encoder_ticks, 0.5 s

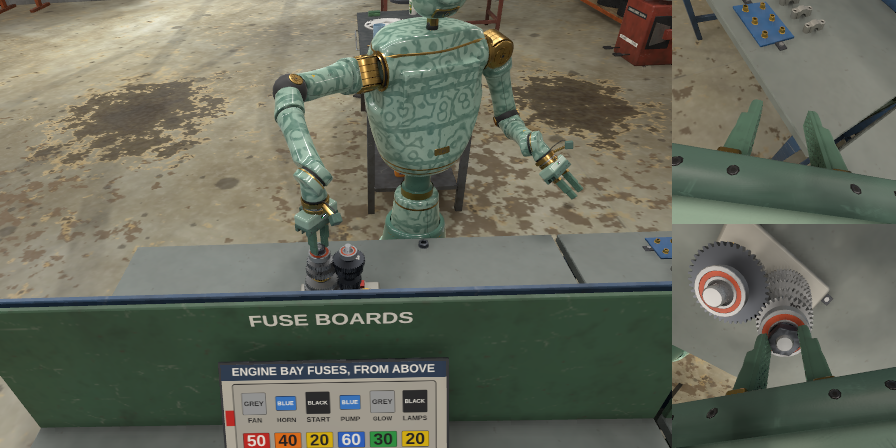R joints 121 65 -146 72 134 -78 172, 446 -559 228, 0 0 -100, 46 -89 0, 30. L joints -8 26 -14 121 1 -80 -101, 430 332 127, 74 36 -57, 45 -89 2, 45. Torso joints 455. Base. Camera 1368 -846 1018, -75 27 -60, 38 92 -5
3421,2787,392,2870,3569,1162,4002,30,1955,2339,1888,3427,2063,1140,901,45,455,0,0,2048

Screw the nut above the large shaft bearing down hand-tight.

3431,2785,387,2873,3567,1157,4020,52,1955,2339,1888,3427,2063,1140,901,45,455,0,0,2047
